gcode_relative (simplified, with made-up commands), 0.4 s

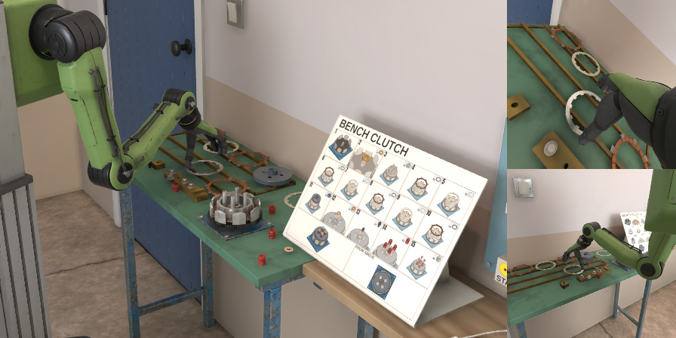R 494 -170 43, -5 2 -100, 100 -8 -5, 96, tips 10 -4 125, 21 124 112, 4 125 114, -12 125 109. Base. Camera -1027 -1369 844, 76 51 -40, 56 -83 1

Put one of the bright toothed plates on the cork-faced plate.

G91 G1 X0.0 Y0.0 Z-4.1
M100 (thumb) 2.7 -3.2 -0.1
